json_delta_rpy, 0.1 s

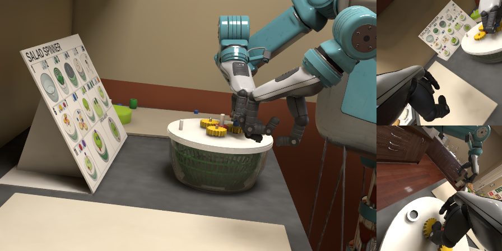R 390 -178 134, 1 0 -100, 57 82 1, 12, tips 17 28 104, 17 67 108, 7 43 74. L 570 47 176, 0 0 -100, -57 82 0, 10, tips 18 -29 107, 18 -65 108, 7 -44 74. Base. Camera 1218 542 402, -67 -70 -25, -74 66 11

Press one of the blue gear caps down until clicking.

{"right": {"position": {"x": 0.0, "y": -0.3, "z": -3.4}, "grip": 0.14}, "base": {"forward": -0.2, "left": -0.2, "turn_left": 0.0}}
